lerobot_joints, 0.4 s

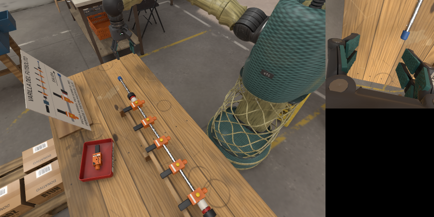R joints 152 75 35 102 104 93 -59, 631 -583 204, 1 1 -100, 98 -19 1, 80. Torso joints 564. Base. Camera 983 158 734, -38 -48 -79, -75 66 -4
{"j1.pos": 152.3, "j2.pos": 75.0, "j3.pos": 35.4, "j4.pos": 102.2, "j5.pos": 104.4, "j6.pos": 93.1, "j7.pos": -58.8, "grip.pos": 72, "t1.pos": 564.5, "forward.pos": 0.0, "left.pos": 0.0, "turn_left.pos": 0.0}

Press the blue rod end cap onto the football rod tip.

{"j1.pos": 155.3, "j2.pos": 83.2, "j3.pos": 42.6, "j4.pos": 107.9, "j5.pos": 102.0, "j6.pos": 104.7, "j7.pos": -56.1, "grip.pos": 72, "t1.pos": 565.8, "forward.pos": 0.0, "left.pos": 0.0, "turn_left.pos": 0.0}
